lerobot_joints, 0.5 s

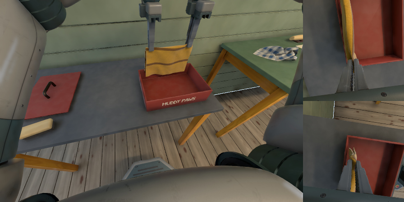R joints 124 41 -111 84 -65 96 -52, 643 -311 225, 0 0 -100, -100 -3 0, 10. L joints 115 -4 -96 60 115 -97 -24, 635 -109 227, 0 1 -100, -100 -3 0, 5. Torso joints 540. Base. Camera 130 -18 458, 60 -11 -79, -18 -98 0
{"right_j1.pos": 124.4, "right_j2.pos": 40.8, "right_j3.pos": -110.7, "right_j4.pos": 83.6, "right_j5.pos": -65.4, "right_j6.pos": 95.7, "right_j7.pos": -52.3, "right_grip.pos": 8, "left_j1.pos": 115.5, "left_j2.pos": -4.0, "left_j3.pos": -95.6, "left_j4.pos": 59.5, "left_j5.pos": 115.0, "left_j6.pos": -96.9, "left_j7.pos": -24.4, "left_grip.pos": 4, "t1.pos": 540.2, "forward.pos": 0.0, "left.pos": 0.0, "turn_left.pos": 0.0}

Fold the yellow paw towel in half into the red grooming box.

{"right_j1.pos": 120.6, "right_j2.pos": 51.1, "right_j3.pos": -113.4, "right_j4.pos": 106.7, "right_j5.pos": -72.2, "right_j6.pos": 85.9, "right_j7.pos": -41.1, "right_grip.pos": 4, "left_j1.pos": 109.7, "left_j2.pos": 1.3, "left_j3.pos": -97.4, "left_j4.pos": 85.0, "left_j5.pos": 109.8, "left_j6.pos": -85.2, "left_j7.pos": -6.5, "left_grip.pos": 3, "t1.pos": 540.7, "forward.pos": 0.1, "left.pos": 0.2, "turn_left.pos": 0.0}
